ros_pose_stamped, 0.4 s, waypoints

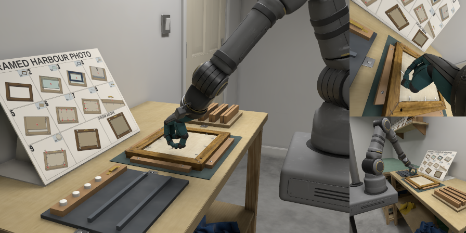R 436 162 40, 0 0 -100, 88 -47 0, 0, tips 15 33 91, 16 44 92, 5 37 55. Base. Camera 108 904 352, 39 -88 -27, -91 -40 0
pose: {position: {x: 0.4356, y: 0.1615, z: 0.0396}, orientation: {x: 0.856, y: 0.516, z: 0.000, w: 0.000}}
gripper: {position: 0.0000}
thumb: {thumb_x: 0.0149, thumb_y: 0.0329, thumb_z: 0.0906}
index: {index_x: 0.0163, index_y: 0.0435, index_z: 0.0917}
middle: {middle_x: 0.0054, middle_y: 0.0366, middle_z: 0.0548}
base: {forward: 0.0000, left: 0.0000, turn_left: 0.000}

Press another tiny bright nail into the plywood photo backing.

pose: {position: {x: 0.4295, y: 0.1427, z: 0.0391}, orientation: {x: 0.755, y: 0.656, z: 0.000, w: -0.001}}
thumb: {thumb_x: 0.0153, thumb_y: 0.0362, thumb_z: 0.0891}
index: {index_x: 0.0168, index_y: 0.0401, index_z: 0.0899}
middle: {middle_x: 0.0054, middle_y: 0.0366, middle_z: 0.0547}
